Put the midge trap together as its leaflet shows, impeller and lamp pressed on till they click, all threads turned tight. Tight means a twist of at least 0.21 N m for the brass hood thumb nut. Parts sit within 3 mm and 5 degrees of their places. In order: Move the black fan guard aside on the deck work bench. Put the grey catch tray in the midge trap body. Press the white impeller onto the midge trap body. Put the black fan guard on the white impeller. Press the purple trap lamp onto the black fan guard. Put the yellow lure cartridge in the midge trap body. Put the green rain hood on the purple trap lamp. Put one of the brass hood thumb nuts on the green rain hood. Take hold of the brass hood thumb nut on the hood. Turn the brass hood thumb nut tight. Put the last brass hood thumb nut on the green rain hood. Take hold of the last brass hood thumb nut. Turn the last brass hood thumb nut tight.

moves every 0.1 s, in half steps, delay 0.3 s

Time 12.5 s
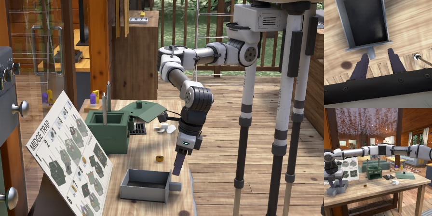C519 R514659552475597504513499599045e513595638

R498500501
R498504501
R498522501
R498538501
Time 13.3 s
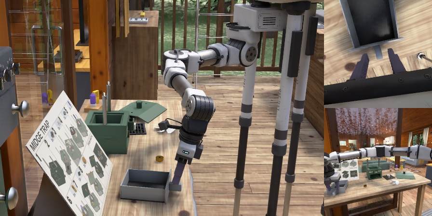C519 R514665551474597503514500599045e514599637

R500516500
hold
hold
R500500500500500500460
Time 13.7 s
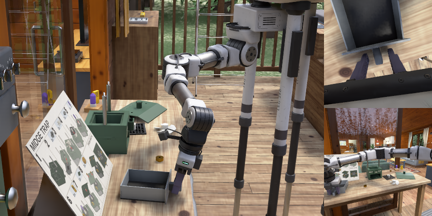C519 R514672551474596504514500599045e514602637

R500502500500500500460
R500502500500500500460
hold
R500500500500500500460
R500500500500500500472
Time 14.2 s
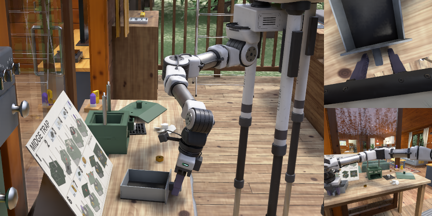C519 R514672551474596504514500599045e514602637

hold
hold
hold
hold
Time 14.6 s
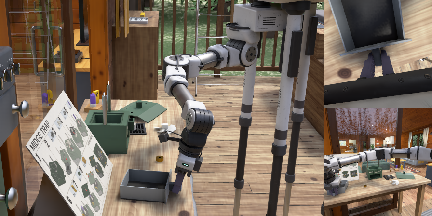C519 R514672551474596504514500599015e514602637

R506472515
R514448534500498500500e470478527
R525452559500496500500
R536474583500496500500
R540490597500496500500
R541496601502496499500
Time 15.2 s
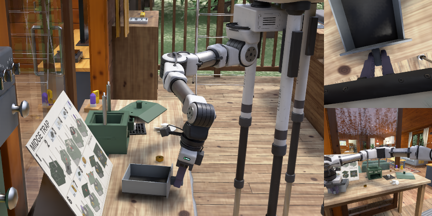C519 R516665556474596503513500599015e509598643

R537500602502496499500
R530500604502496499500
R519502605502496499500e467502574
R512502607502494501500e469504580
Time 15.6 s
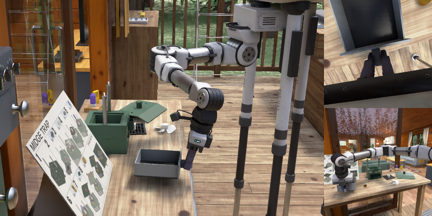C519 R525663576474597502509501600015e500596658

R501502608502494501500
R491502609502496499500
R483500607500496500500
R476500607501496502500
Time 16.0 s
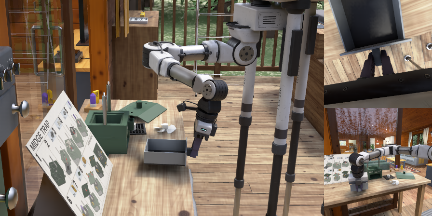C519 R529663599474597501505501600015e493596675

R473502603502496501500
R475506596502496499500e503496607
R480514576
R486518552500498500500
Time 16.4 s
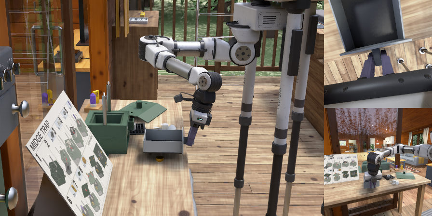C519 R526663622474597500502501600015e490593699

R493512525501498502500
R498504509
hold
hold
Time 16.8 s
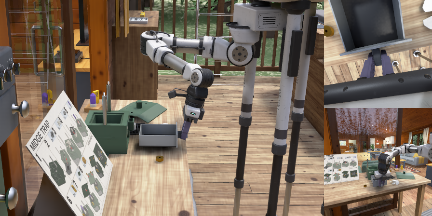C519 R522666637475597499500501600015e492594714

R484506501
R467512501501500502500
R463512500
R466506499
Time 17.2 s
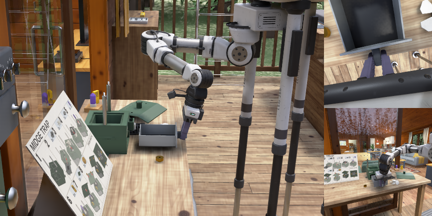C519 R521667637474597499500500600015e492594715

R471502500
R473500501
R471500500
R468500499
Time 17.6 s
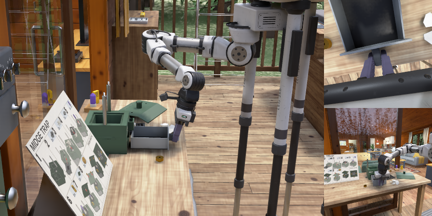C519 R513669637474597500499500600015e493594718

R466500499
R467498501e504506513
R465498500e503504512
R462498498
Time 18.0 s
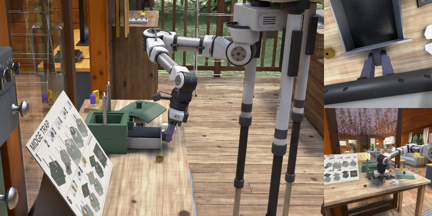C519 R507669637474597500499500600015e493593721

R454500500
R448500500
R444498499
R442498500
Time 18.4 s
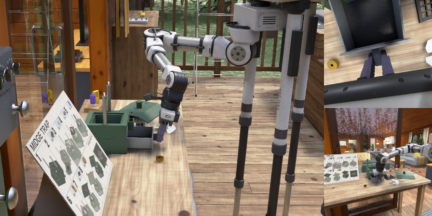C519 R498669637474597500499500600015e494593723

R444498499
R448498498
R456498500
R467500501
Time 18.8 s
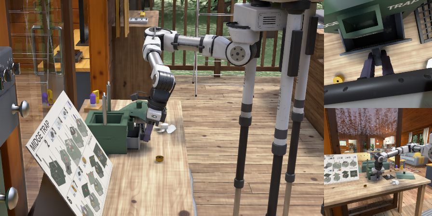C519 R484669637474597500499500600015e494592725

R482500501
hold
hold
R498500501500500500530
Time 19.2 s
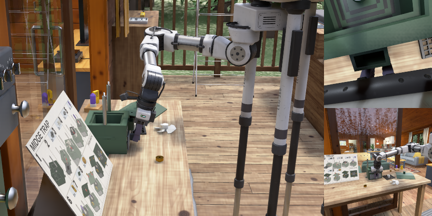C519 R479669637474597500499500600015e495592725

hold
hold
R500500500
hold
hold
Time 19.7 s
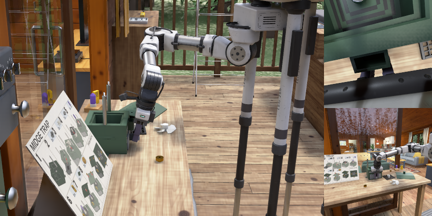C519 R478669637474597500499500600034e495592726

hold
hold
R523478500
R545456504
R549444519499508496500e509478518
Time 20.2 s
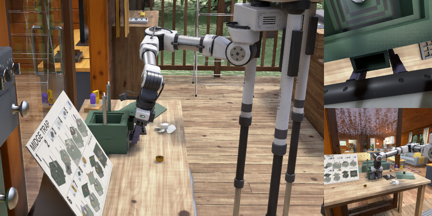C519 R478669637474597500499500600045e495592726

R542446538498520492500
R540470561496534487500
R546498581495544483500
R548512590495548483500
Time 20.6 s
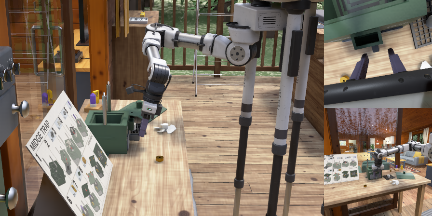C519 R487660640475597500504501600045e497587730

R549516592495548483500
R548518588495548481500
R546518582495544483500
R537522564496536487500
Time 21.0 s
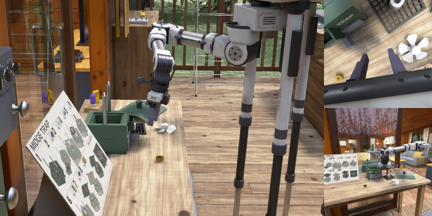C519 R497659657487599502536503593045e506589748

R525524545497524490500
R513516523498512494500
hold
hold
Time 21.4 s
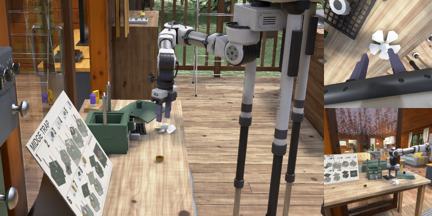C519 R506663673499600500562501579045e517593763

hold
R498514501e498516499
R498528501
R498530499
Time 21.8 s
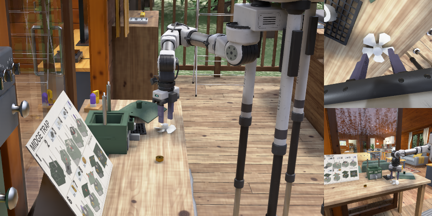C519 R507664675500600500564500577045e518594764

R500524500
R500514500
hold
hold
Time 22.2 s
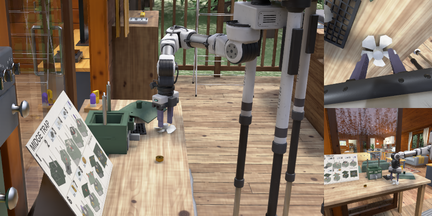C519 R507670675500600500564500577045e518598763

R500498500502500499460
R500500500502500499460
R500502500500500500460
hold
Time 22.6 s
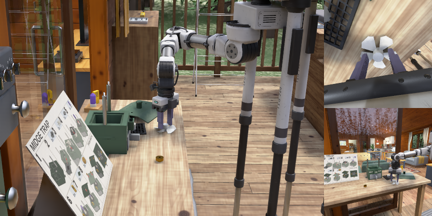C519 R507671675501600500564500577045e518598763

hold
R500500500500500500467
hold
hold
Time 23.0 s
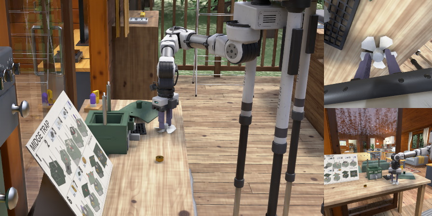C519 R507671675501600500564500577023e518598763

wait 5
R499466498
R499432496
R498412492
R491404484
R482406468
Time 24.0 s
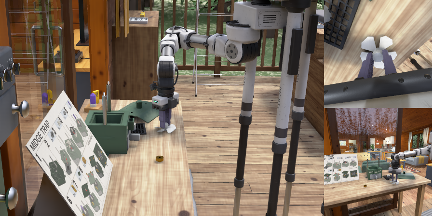C519 R507666674500600500564500577022e518594763

R474416451500502500500
R462442432500504500500
R452466418
R442484414500504500500
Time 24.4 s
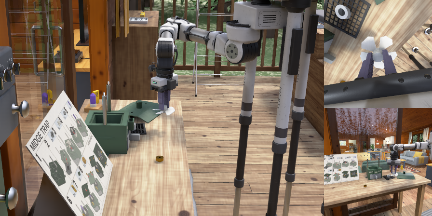C519 R504646669500600500564500576022e513583757

R435494419
R424498430498504501500e461512430
R415498441
R406498456499504502500
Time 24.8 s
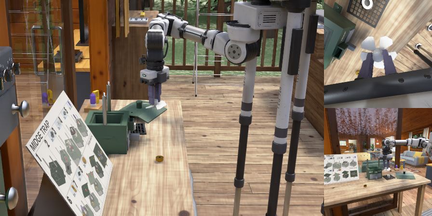C519 R493639652501600501567499575022e502580739

R401498468499504502500
R402500476499504502500
R407504481
R423512486501502502500
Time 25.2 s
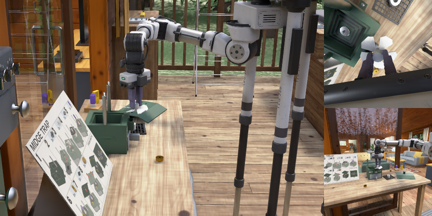C519 R474639641501600500569499573022e496582727

R446516493
R470514498
hold
hold
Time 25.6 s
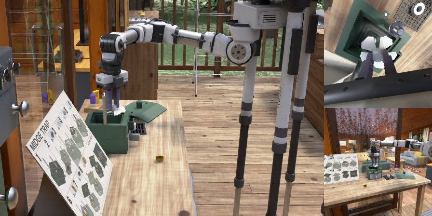C519 R456640637501600500570499572022e493584718

R500500500500502500500
R500500500
hold
R501502502
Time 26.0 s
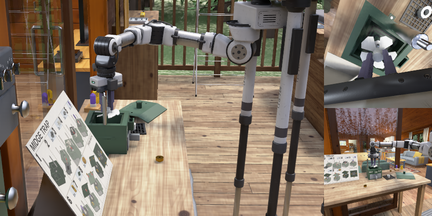C519 R454641637500600500570500571022e493584718

R498516501
R498532501
R498542501
R500542500
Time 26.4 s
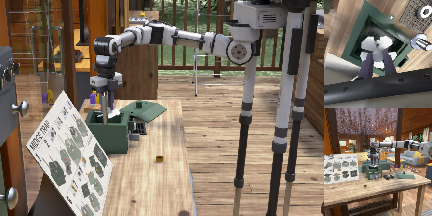C519 R453643637500600500570500571022e493585718

R500536500
R500526500
R500520500
R500518500
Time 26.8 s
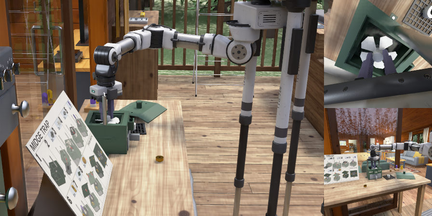C519 R453652637500600500570499571022e493589718

R500520500
R500524500
R500528500
R498528501
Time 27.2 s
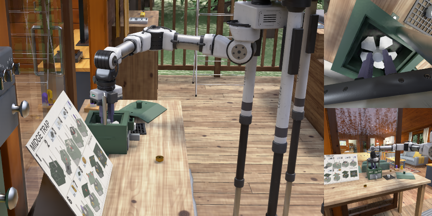C519 R453653637500600500570500571022e493590718

R498528501
R498526501
R498516501e501514502
R500506500
R500500500
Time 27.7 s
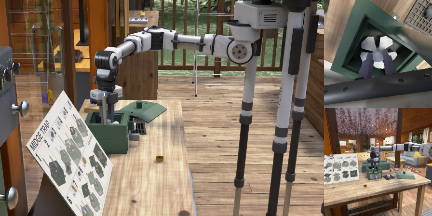C519 R454654637500600500570500571022e493590718

R500494500
hold
hold
R498496501502500499523
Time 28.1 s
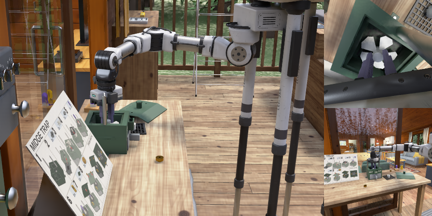C519 R453654637500600500571500571022e493591718

R498500501
hold
hold
R500500500
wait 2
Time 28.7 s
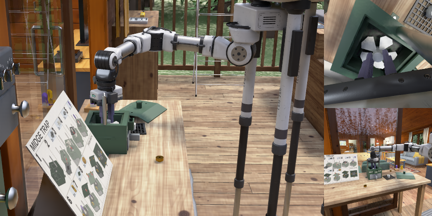C519 R453654637500600501571500571035e493591718

hold
R502466501500500500510
R507432504
R527416513500498500500
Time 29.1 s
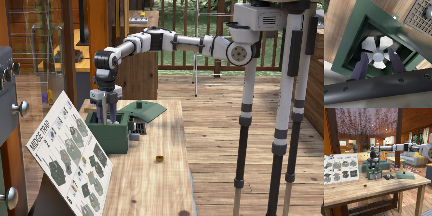C519 R453654637500600501570499571045e493591718

R549424526500496500500
R570454540500494500500
R582488554499494498500
R571510573499494498500
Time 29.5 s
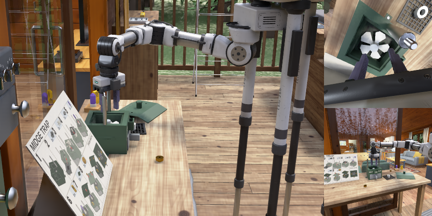C519 R461636641499600501569500572055e495583722

R550518590499492498500
R524524599499492498500
R503532599499494498500
R494552581
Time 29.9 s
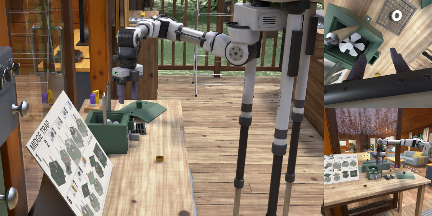C519 R474637655500600500566500575055e502582740

R492570559502498499500
R493580535
R497584520500498500500
R498576509
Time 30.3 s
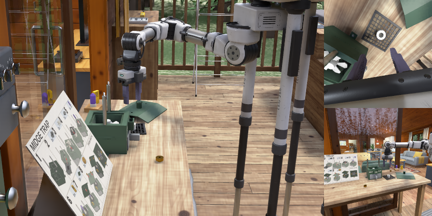C519 R474648672500600500563500577055e511588755

R499560504
R499534502
hold
R500500500
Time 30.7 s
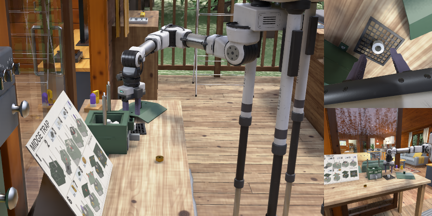C519 R473664675500600500562500578055e512596756

hold
R500502500
R500514500
R500526500
R500528500
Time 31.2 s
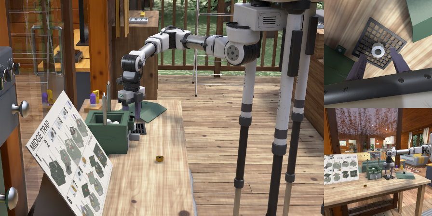C519 R473666675500600500563500578055e512597756

R500524500e499518498
R500516500e499514498
Re500504500
hold
